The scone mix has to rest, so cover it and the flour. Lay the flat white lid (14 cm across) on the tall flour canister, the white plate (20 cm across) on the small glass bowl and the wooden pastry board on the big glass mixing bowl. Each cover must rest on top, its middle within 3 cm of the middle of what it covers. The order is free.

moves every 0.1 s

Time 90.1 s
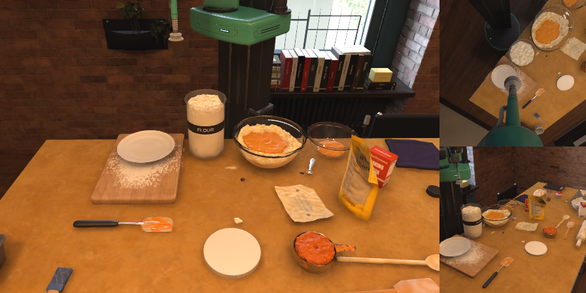C535 R470576492500600501573501431040e495467555

R499500501
R501501498
R503503494499499500500
R506507485499497500500
R510511475498496501500
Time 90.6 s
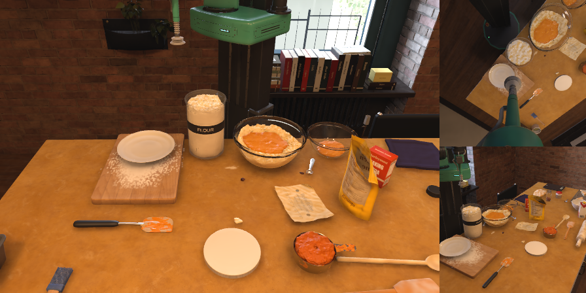C535 R472578487500600500575500433040e494468552

R514515466497494501500
R516518460496493501500
R517519458495491501500
R517519458494490501500
R517518458493489501500
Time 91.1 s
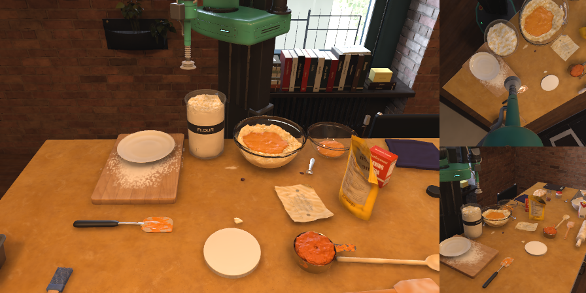C535 R481589464498600492584498446040e494474536

R518518458493488501500
R518519458493488501500
R518519457492488501500
R517518458492488502500
R517518458492488502500
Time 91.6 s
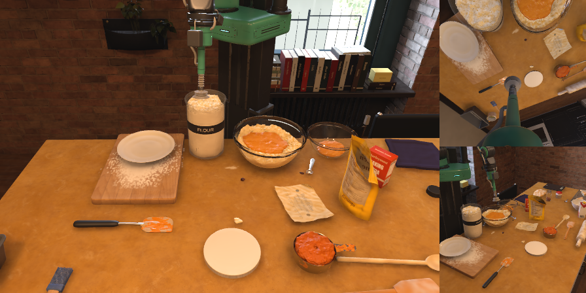C535 R491600439498598480595495468040e497484520

R518519458492487502500
R518519458493488502500
R518519458493489502500
R518518458493489502500
R517518459493490502500
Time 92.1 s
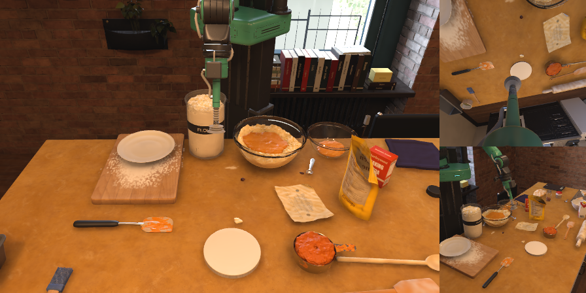C535 R501611415500595469599497490040e500500505

R518519459493491502500
R516519462494492502500
R514518467496493501500
R511514476497496501500
R506508486497498500500
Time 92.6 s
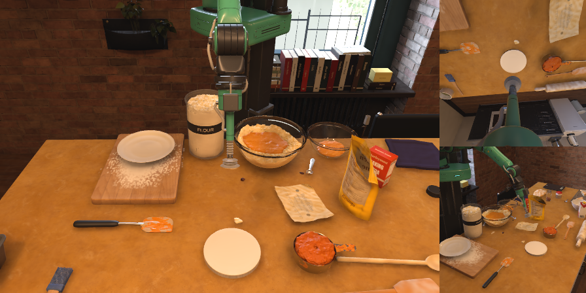C535 R509621397501593462600499502040e504521495

R503504494498499500500
hold
hold
hold
hold
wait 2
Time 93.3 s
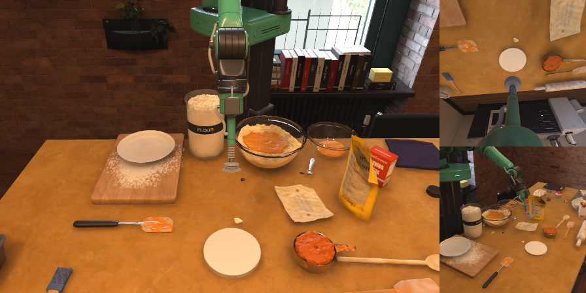C535 R510622396502592461600499503040e504523495

R500497503
hold
hold
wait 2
R499500502
R499505502e500508499
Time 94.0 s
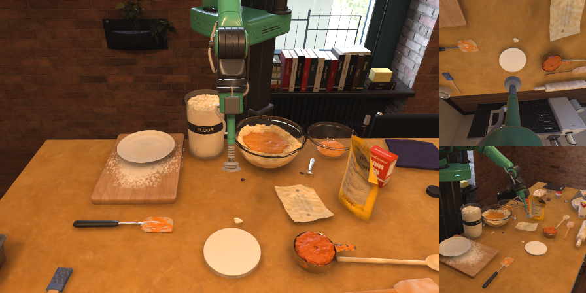C535 R509622396502592461600499503040e504523495

R500512502e500515500
R500518502e500521500
R500522502e500524499
R500522502e501523499
R500518502e501520499
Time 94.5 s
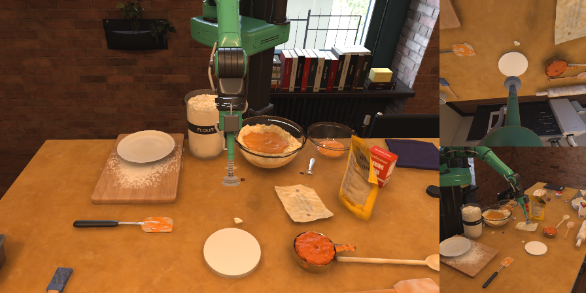C535 R509633396502592461600499503040e504533494

R500513502e501516500
R500512502e501516500
R500512502e501516500
R500512502e501516500
R500514502e501517500
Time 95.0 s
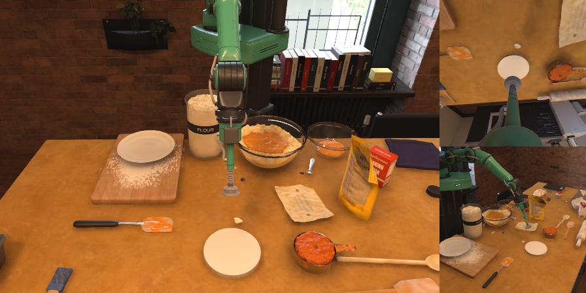C535 R509641396502592461600499503040e504541494

R500514502e500517500
R500513502e500516500
R500511501e500516500
R500513502e500517500
R500514502e500518500
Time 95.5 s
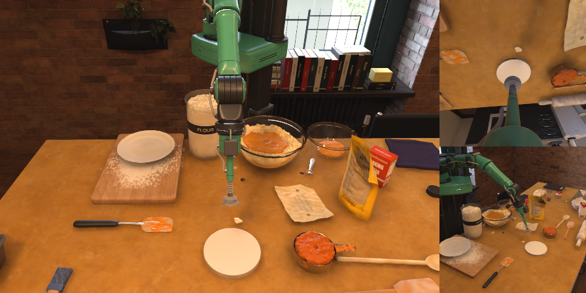C535 R509649396502592461600499503040e504549494

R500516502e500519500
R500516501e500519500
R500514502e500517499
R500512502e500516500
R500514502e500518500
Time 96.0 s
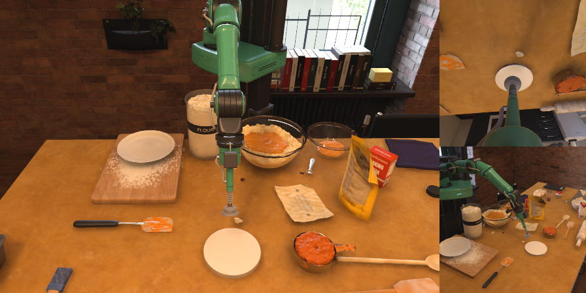C535 R510658396502592461600499503040e504557494

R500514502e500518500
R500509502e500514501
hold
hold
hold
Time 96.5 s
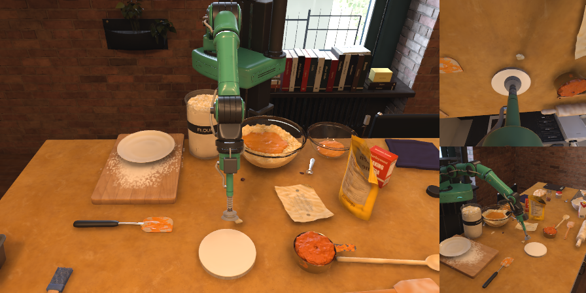C535 R510661396502592461600499503040e504562495

hold
hold
hold
R496501497499500500500
R490504493497500501500
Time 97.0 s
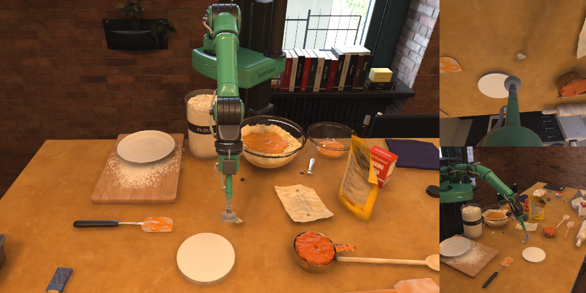C535 R508662395502592460600499503040e504563494

R483509486496500501500
R478513481495500501500
R477515479494500501500
R479514481494500502500
R487514489
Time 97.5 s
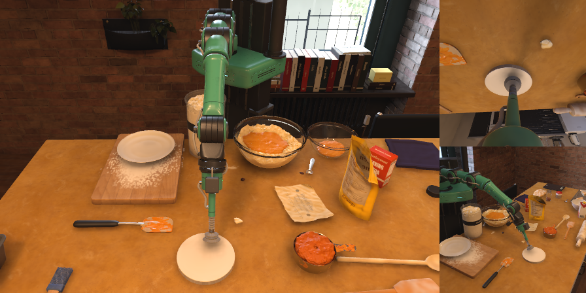C535 R497670384499588453600502503040e499578492

R495514498
R499510508502501500500
R501506517507501500500
R501505523510500500500
R501504524510500500500
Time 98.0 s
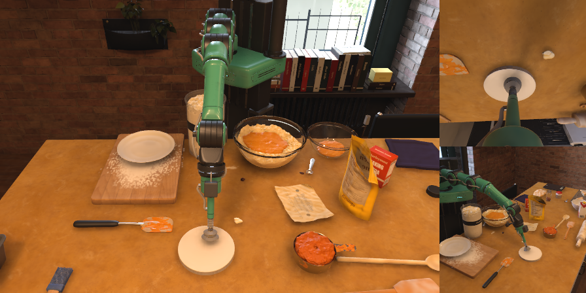C535 R497674390499593462600502502040e499583491

R500503520508500500500
R500502514506500500500
R500501508
R500500505501500499500
hold
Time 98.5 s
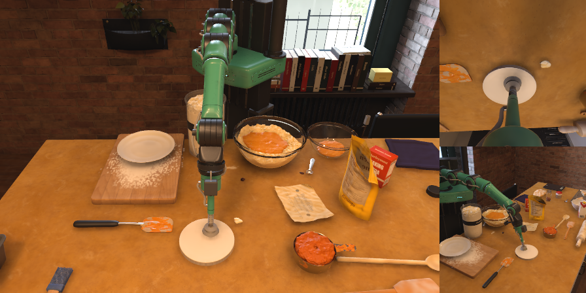C535 R497675395500595469600501502040e499582491

R500500502500500500460
hold
hold
R500500502
hold
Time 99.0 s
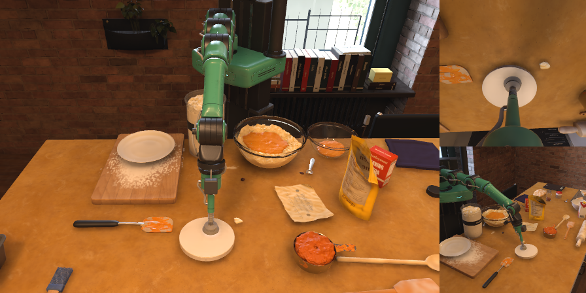C535 R497674396499595470600501502000e499584491

hold
R499502494
hold
hold
hold
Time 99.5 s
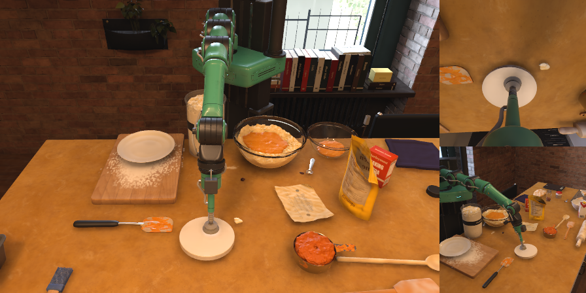C535 R497674396499595470600501502000e499586491

R500498496
R500494496
R500486499
R500480503
R500476506
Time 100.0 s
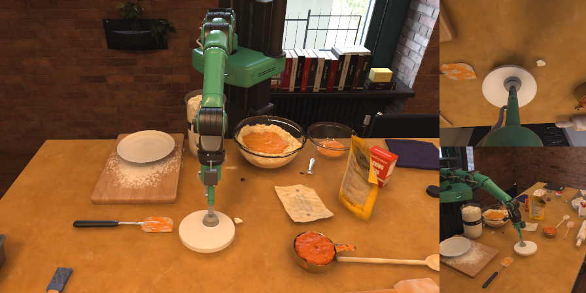C535 R497667397499595469600501502000e499576492

R500478507
R500484504
R500491501
R500497499
R500499498
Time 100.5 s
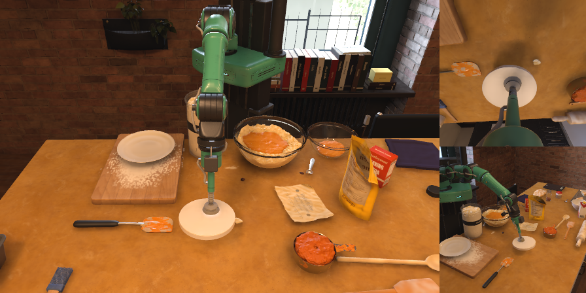C535 R497661400499595470600501502000e499566494

hold
hold
hold
R500501497498500500500
R500502496
R500503495
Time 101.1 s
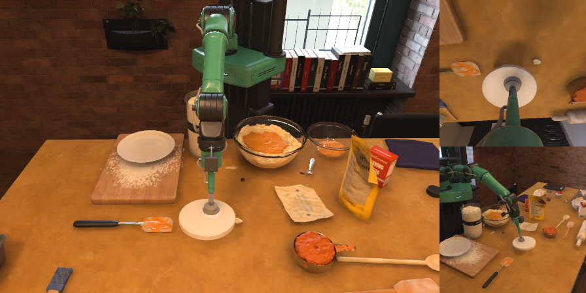C535 R497661400499595469600501502000e499566494

R500503495
hold
hold
hold
R499499497
R499494497e501492500
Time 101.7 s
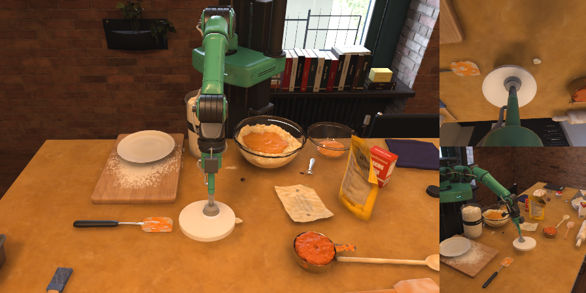C535 R497661399499595469600501502000e499567493

R500487497e501485500
R500481498e501478500
R500481498e501477500
R500483498e500479500
R500487498e500481499
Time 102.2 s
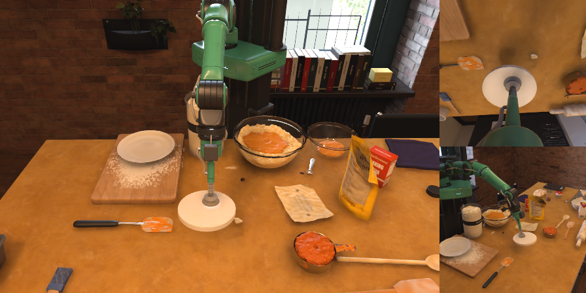C535 R497651399499595469600501502000e499559494

R500487498e500481499
R500487498e501481499
R500486498e501481500
R500488497e501483500
R500489497e500483499
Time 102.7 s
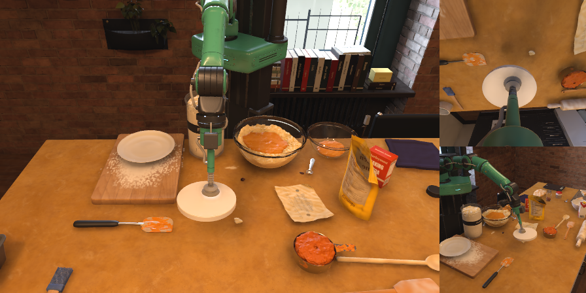C535 R497643399499595469600501502000e499551494

R500486498e500479499
R500483497e501478500
R500485498e500480500
R500488498e500482500
R500489497e501482499
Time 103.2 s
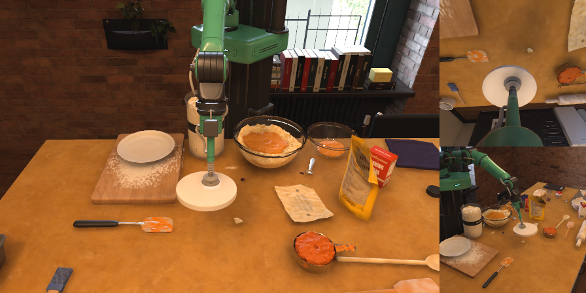C535 R497635399499595469600501502000e499542494

R499485497e501479500
R499483497e501478500
R500485498e501479500
R500487498e501480499
R500487497e501481499
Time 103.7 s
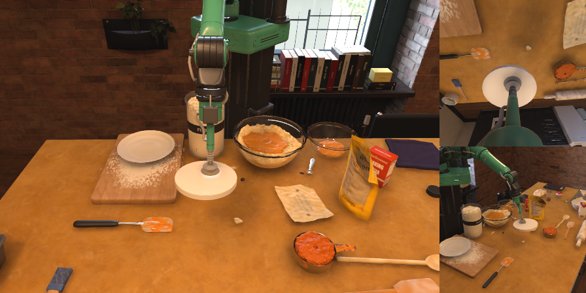C535 R497627399499595469600501502000e499534494

R500492497e501484499
Re501490500
hold
hold
hold
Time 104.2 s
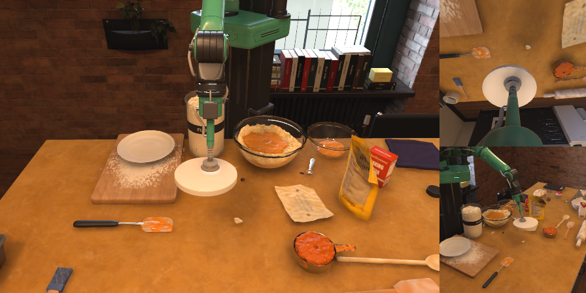C535 R497625399499595469600501502000e499531493

hold
R500497502
R499495508
R499493519500500500500
R498493531501501500500
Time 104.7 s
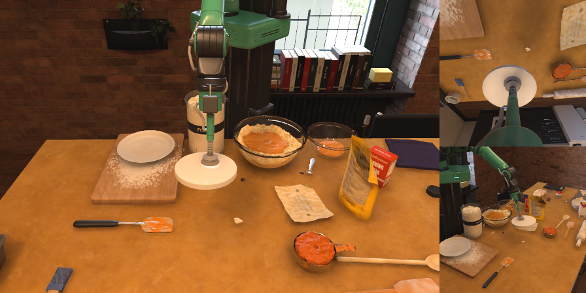C535 R497623404499595469600501502000e499523496

R498492540501501500500
R498492547502501500500
R498494549502502500500
R497495549502502499500e500463524
R497496549502502499500e500466524
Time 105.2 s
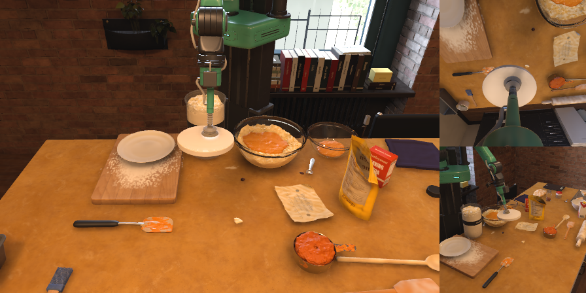C535 R496618430499596471600501499000e498501508

R498495549502502500500
R498496550502502500500
R498495549502502500500
R497495549502502499500
R497496549502501499500
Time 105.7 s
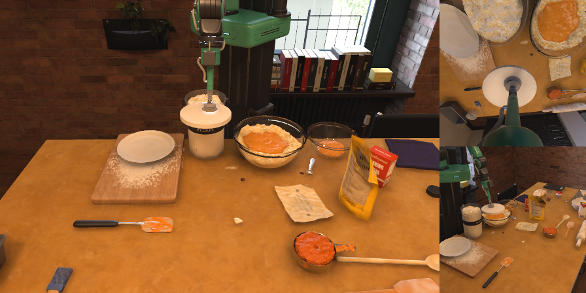C535 R495615458499597474600500496000e498486523

R497496548502501500500
R497496549502502500500
R497496549
R497497549501501500500
R497498544501502500500
